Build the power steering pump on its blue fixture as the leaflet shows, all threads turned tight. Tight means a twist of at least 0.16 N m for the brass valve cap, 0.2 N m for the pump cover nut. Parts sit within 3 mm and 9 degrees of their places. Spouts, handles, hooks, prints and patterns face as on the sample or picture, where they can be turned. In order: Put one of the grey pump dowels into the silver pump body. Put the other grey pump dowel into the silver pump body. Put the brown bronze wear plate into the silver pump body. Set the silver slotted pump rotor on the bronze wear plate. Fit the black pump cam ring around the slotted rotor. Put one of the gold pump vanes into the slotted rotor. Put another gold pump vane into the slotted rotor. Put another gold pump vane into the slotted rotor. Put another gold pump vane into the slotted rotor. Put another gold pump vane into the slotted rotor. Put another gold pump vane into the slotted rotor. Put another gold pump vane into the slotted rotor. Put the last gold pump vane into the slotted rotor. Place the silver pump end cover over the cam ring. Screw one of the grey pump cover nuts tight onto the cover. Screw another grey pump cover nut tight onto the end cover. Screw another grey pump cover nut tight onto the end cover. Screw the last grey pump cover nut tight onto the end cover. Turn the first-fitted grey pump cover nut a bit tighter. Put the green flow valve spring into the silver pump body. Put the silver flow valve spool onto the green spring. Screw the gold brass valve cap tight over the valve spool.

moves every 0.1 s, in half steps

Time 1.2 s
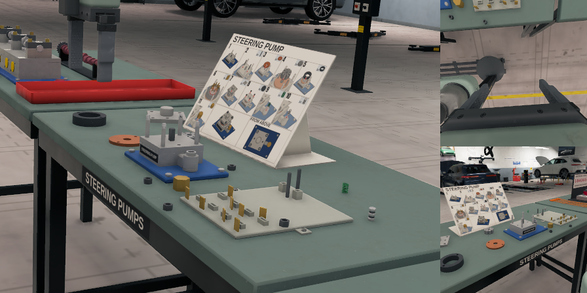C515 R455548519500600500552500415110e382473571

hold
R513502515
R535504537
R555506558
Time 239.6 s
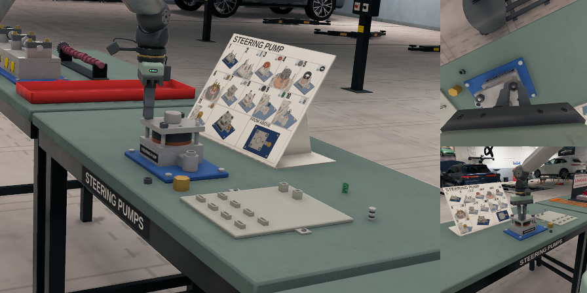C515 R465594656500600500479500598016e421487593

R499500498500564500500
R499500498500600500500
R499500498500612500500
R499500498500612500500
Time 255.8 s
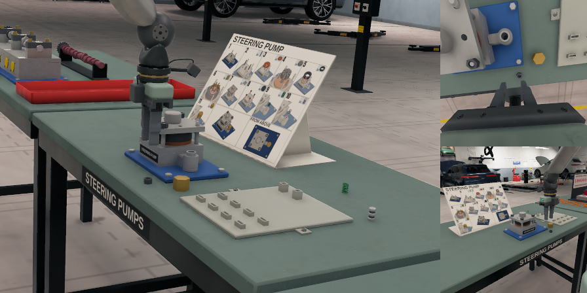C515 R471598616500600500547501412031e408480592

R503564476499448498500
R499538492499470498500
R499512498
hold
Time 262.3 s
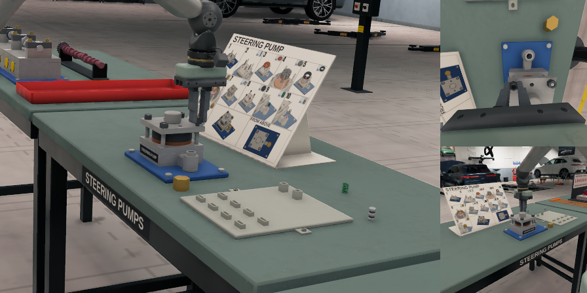C515 R494592648500600500412500453016e418495620

R501502497500608500500
R501502497500608500500
R499502498499608498500
R499502498499600498500
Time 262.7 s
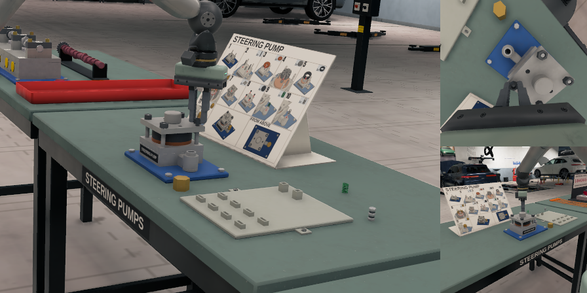C515 R494592648500600500406500533016e414497626

R499502498500562500500
R499502498500520500500
hold
hold
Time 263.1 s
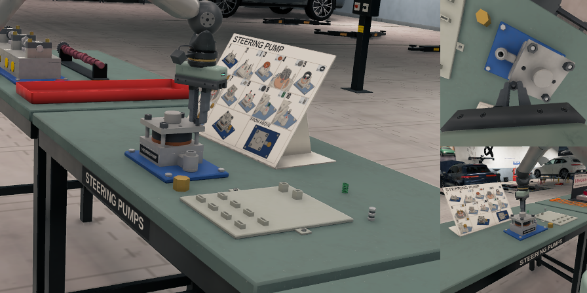C515 R494592648500600500413500550016e413498628

R499502498500500500512
hold
hold
hold
R500500500500472500500
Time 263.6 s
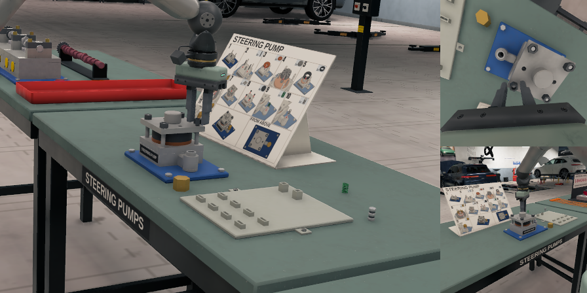C515 R494593648500600500413500550028e413498628

R500500500500426500500
R500500500500398500500
R500500500500388500500
R500500500500388500500
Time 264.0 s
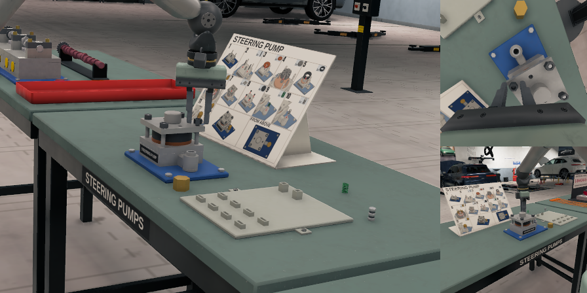C515 R494593648500600500400500493028e416496623

R500500500500388500500
R500500500500386500500
R500500500500388500500
R500500500500388500500
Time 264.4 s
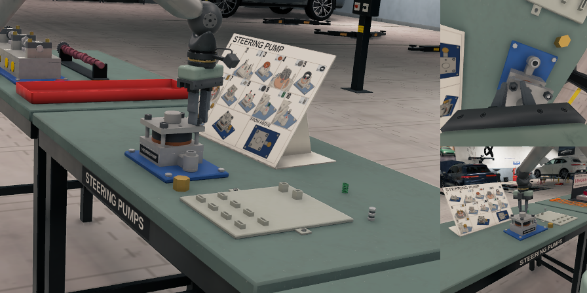C515 R494593648500600500450500413028e419494617

R500500500500388500500
R500500500500388500500
R500500500500388500500
R500500500500388500500
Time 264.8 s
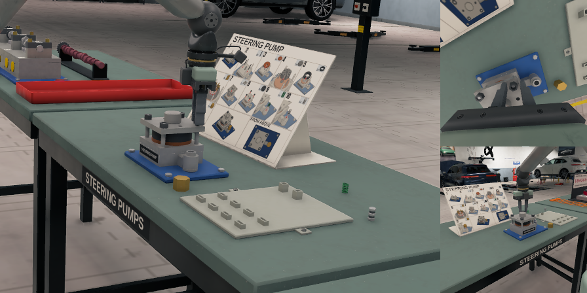C515 R494593648500600500534500406028e422493611

R500500500500388500500
R500500500500388500500
R500500500500386500500
R500500500500386500500
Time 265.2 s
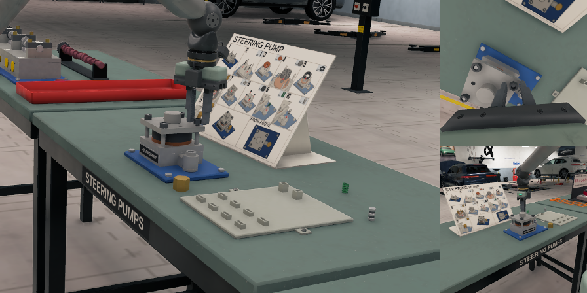C515 R494593648500600500594500466028e426493605

R500500500500388500500
R500500500500388500500e511502482
R500500500500388500500
R500500500500388500500
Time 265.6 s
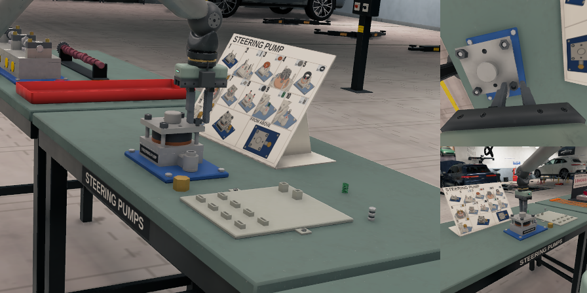C515 R494593648500600500586500550028e429493600

R500500500499388498500
R500500500499388498500
R500500500500386500500
R500500500500414500500
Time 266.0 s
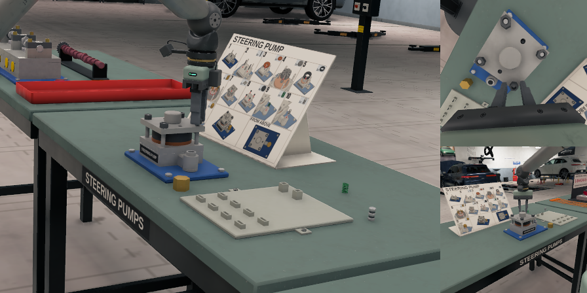C515 R494593648500600500517500599028e432495595

R500500500500460500500
R498500501500490500472
hold
hold
